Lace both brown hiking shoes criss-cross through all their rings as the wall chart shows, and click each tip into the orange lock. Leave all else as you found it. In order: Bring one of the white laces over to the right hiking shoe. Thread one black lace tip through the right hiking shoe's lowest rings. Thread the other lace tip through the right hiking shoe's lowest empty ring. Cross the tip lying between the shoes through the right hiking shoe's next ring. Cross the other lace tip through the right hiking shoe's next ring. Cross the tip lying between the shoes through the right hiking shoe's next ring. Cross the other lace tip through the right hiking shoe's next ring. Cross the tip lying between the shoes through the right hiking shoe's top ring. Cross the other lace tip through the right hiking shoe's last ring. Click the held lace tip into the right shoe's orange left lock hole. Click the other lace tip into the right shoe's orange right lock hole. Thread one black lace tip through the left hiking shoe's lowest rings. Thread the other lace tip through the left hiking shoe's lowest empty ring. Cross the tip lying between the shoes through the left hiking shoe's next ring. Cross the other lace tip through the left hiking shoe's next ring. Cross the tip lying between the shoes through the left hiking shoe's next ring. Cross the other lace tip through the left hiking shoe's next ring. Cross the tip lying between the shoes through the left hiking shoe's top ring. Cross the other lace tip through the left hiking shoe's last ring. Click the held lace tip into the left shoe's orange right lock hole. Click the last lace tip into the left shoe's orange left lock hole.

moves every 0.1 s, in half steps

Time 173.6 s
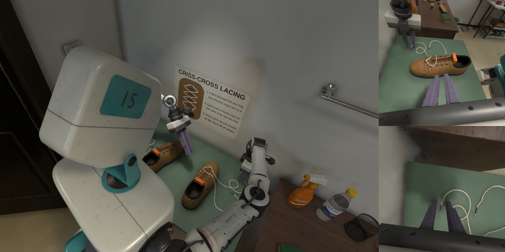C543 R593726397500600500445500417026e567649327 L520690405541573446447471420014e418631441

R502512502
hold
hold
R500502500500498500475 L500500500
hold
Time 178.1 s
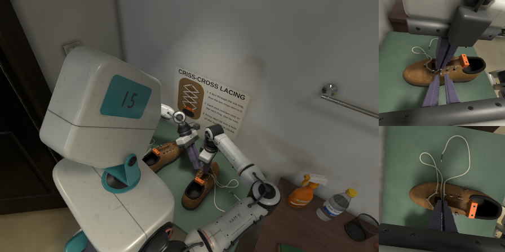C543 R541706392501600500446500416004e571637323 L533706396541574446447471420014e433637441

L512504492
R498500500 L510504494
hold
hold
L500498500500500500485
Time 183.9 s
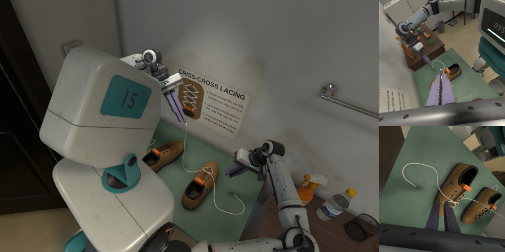C543 R563689378464591521410461518012e583636289 L508634402550573453419520445004e408616437

R504500491468584532500 L537632508556546514500
R502500490466584534500 L538630502552548515500
R500498490464582533500 L533620479546546516500
R500500490464580535500 L525610452538542514500
R497498487461578537500 L503602441530540513500
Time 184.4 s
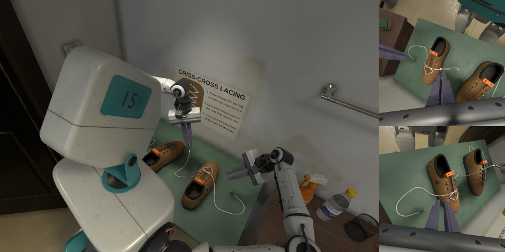C543 R564689375453584526476459588012e584637284 L518672398519596481402519502004e434613435

R495500487459578536500 L482596451524538511500
R492498488457576538500 L467590491520536511500
R492498488457574538500 L464588533516536510500e504528509
R494498490460564532500 L485584558510534508500e502532511
R493496492467550528500 L514578567508532508500
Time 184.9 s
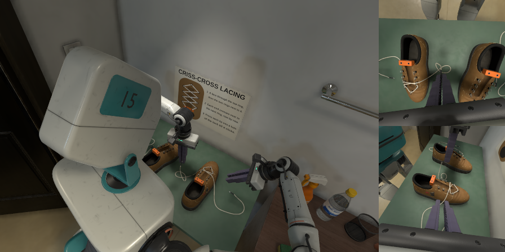C543 R562688372445578530549501587012e584637278 L512698399505600495408506539004e442619436

R495498495480530518500 L534572567507530506500
R498500498490512508500 L546570563505528503500
L548568562506524501500
L548566560504520499500
L545558555502512498500
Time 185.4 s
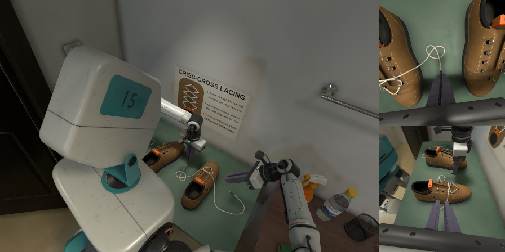C543 R561688371442576530560514579012e584636278 L522716415500600499420500560004e452632434

L541548548502506498500
L536534541
L531524535
L530514533
L526508530
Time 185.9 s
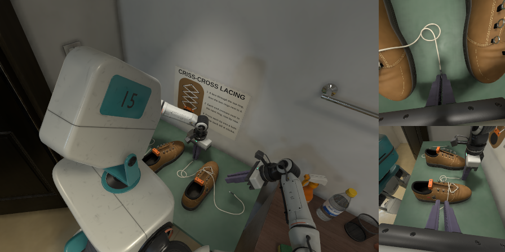C543 R561688371442576530560514579012e584636278 L532727428500600500423500563004e460640431

L520504523
L512502513500500500522
L505500507
L502500502
hold
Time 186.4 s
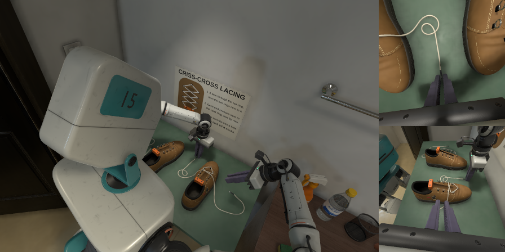C543 R561688371442576530560514579012e584636278 L535727432499600499423500563009e463641429

hold
hold
hold
L500498500
L497496497
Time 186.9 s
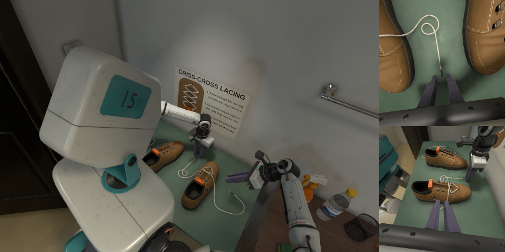C543 R561688371442576530560514579012e584636278 L535727432500600500423500563026e463641430

L489496485
L481496475
L479498475
L482500478
L490500488
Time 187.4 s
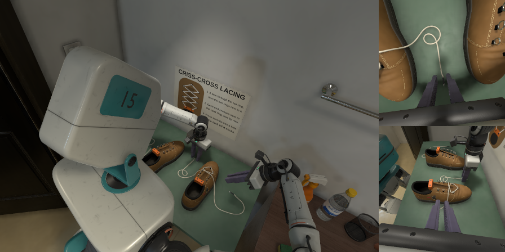C543 R561688371442576530560514579012e584636278 L531726426500600500423500563026e459639432

hold
L498500500500500500500
hold
L500500500
hold
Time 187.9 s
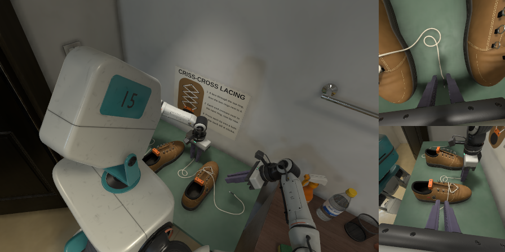C543 R561688371442576530560514579012e584636278 L530726426500600500422500563026e458639432

hold
hold
hold
hold
hold
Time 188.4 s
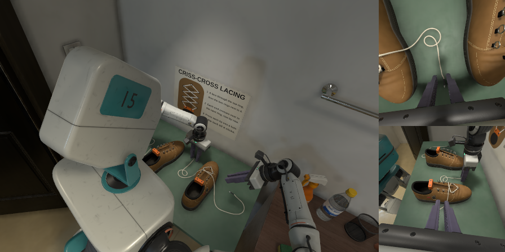C543 R561688371442576530560514579012e584636278 L530726426500600500422500563026e458639432

hold
hold
hold
hold
hold
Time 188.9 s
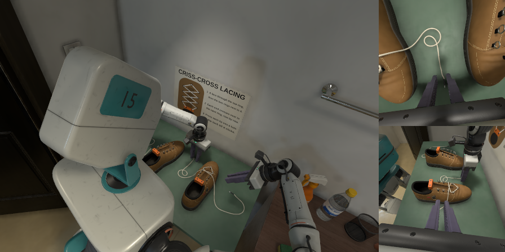C543 R561688371442576530560514579012e584636278 L530726426500600500422500563026e458639432

hold
hold
hold
hold
hold
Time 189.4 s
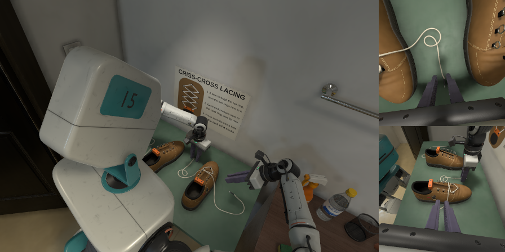C543 R561688371442576530560514579012e584636278 L530726426500600500422500563026e458639432

hold
hold
hold
hold
hold
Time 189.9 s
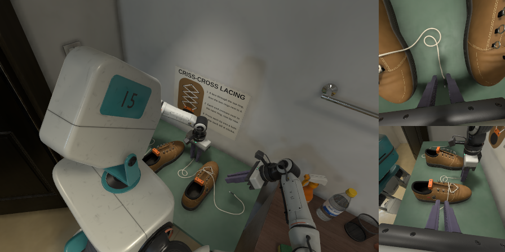C543 R561688371442576530560514579012e584636278 L530726426500600500422500563026e458639432

hold
hold
hold
hold
L495502505500502500500
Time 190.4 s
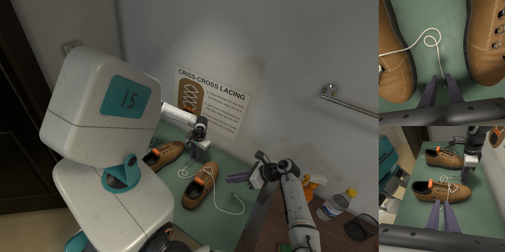C543 R561688371442576530560514579012e584636278 L530726426500600500422500563026e458639432

L492504508500506500500
L494506509500506500500
L497508503
hold
L500502500
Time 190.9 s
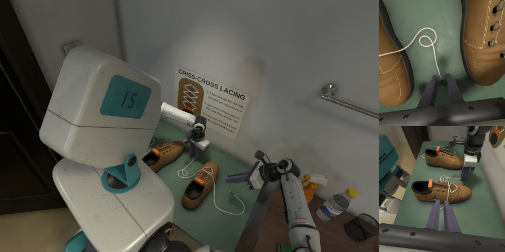C543 R561688371442576530560514579012e584636278 L529728427500600500425500566026e457639433

L500502500500500500474
hold
hold
hold
hold
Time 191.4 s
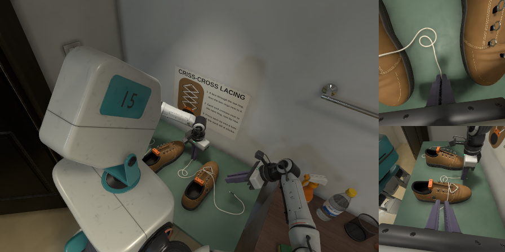C543 R561688371442576530560514579012e584636278 L529728427500600500425500566003e457639433

hold
hold
hold
R495508503 L498484500500504500500
R490520506 L498462500500514500500
R481534510e500504508 L496432499502538502500
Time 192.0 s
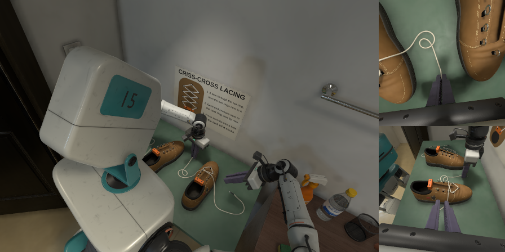C543 R560691372442576530560514579012e584637278 L529722427500600500431500572003e456637433

R476540515 L492412492503562505500
R481532512 L487404483503584505500e493446496
R488522508 L486412470503598507500
R495510503 L482434449502602511500
R498504502 L484456431501604513500
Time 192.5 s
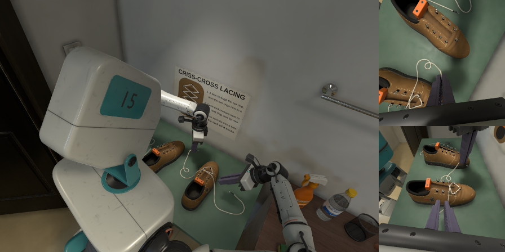C543 R556697375442576530560514579012e584639280 L525700418496600505510495599003e455625432

R500502500 L497474421501604513500
L514484417499598512500
L536496422499582512500
L552504430503562513500
L553508438509534514500
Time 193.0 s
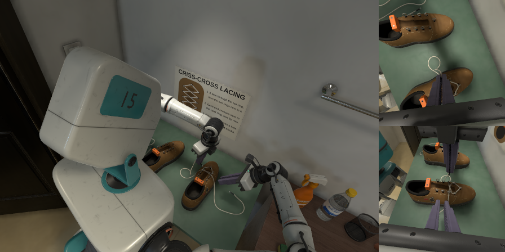C543 R556698375442576530560514579012e584639280 L533697397489599512576500565003e470624422

L542506450512512513500
L528504465510504508500
L516504481509500504500
L506502491
hold
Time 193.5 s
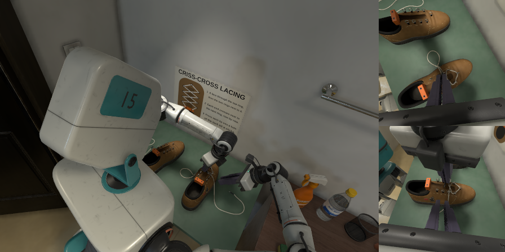C543 R556698375442576530560514579012e584639280 L538698390484597520578500563003e482625408

L500500500
hold
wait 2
L500506500
L500514498502502502500
R498502502 L503518495500500500500
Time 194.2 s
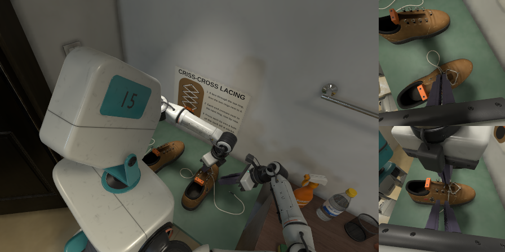C543 R556698375442576530560514579012e584639280 L538699390484597520578500563003e482626408

R495506503 L504518491497496497500
R489512506 L504514491492492492500
R482518508 L506510489487488487500
R479520510500502500500 L507506487483482484500
R481518512 L507506487483478484500e475500531
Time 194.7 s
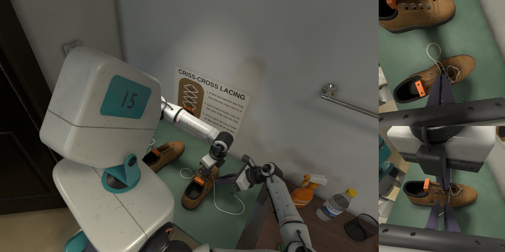C543 R553701376443576531560514579012e584640282 L540703387491599511572499570003e479628413

R481516510 L507506487485478484500
R481516510 L506504489487482487500
R483512511 L505502495492488492500
R485508511 L502500498497494495500
R488504510
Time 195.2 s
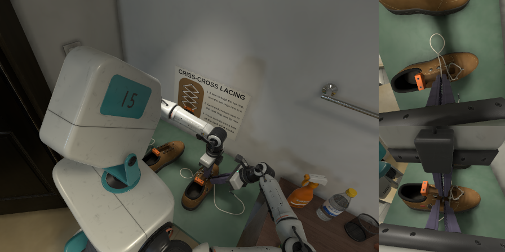C543 R548705379443576531560514578012e584642285 L541704385500600500561500579003e475629418

R490502508
R495502505
hold
hold
R500500500500500500488
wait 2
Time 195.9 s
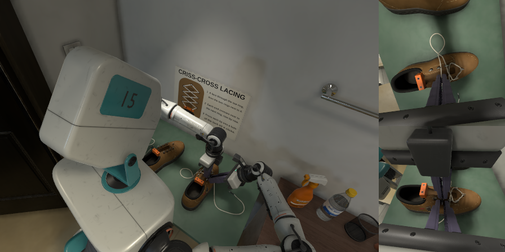C543 R546706381443576531561514578012e584642286 L541704385500600500561500579003e475629418

hold
hold
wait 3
L500500500500500500510
L500500500500500500505
R502500498
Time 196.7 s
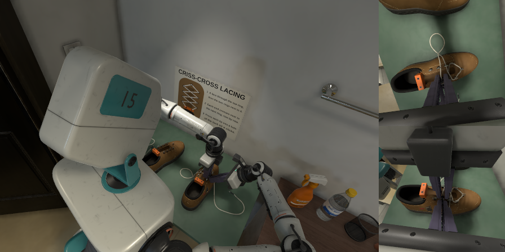C543 R546705381443576531561514578003e584642286 L541704385500600500561499579013e475629418

R507500495
R515500487
R526500477 L500500500500500500505
R537496471 L498496500
R542492466 L498490500
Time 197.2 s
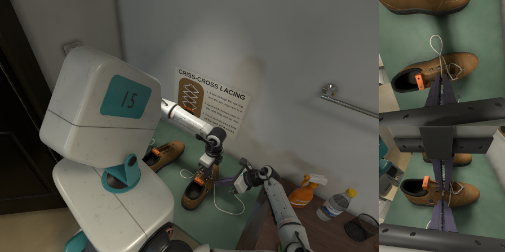C543 R553705375443576531561514578003e584642281 L541704385500600500561500579012e474628418

R539472470 L492482507498500500500
R532444476502500500500 L480470516497498495500
R516412485504502501500 L463462527492496490500
R497384495509506504500 L446458539487496483500
R483366502515508507500 L436460547486494481500
